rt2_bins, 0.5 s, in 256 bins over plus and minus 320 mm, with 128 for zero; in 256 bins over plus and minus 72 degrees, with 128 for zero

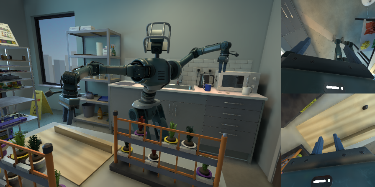R 72 -728 198, -3 -15 -99, -99 -10 5, 34. L 419 405 433, 0 0 -100, 0 -100 0, 110. Base. Camera 759 -928 482, -68 70 -22, 71 70 3

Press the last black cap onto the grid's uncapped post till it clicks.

0 109 118 121 124 128 122 176 128 128 128 128 128 128 0 128 128 128
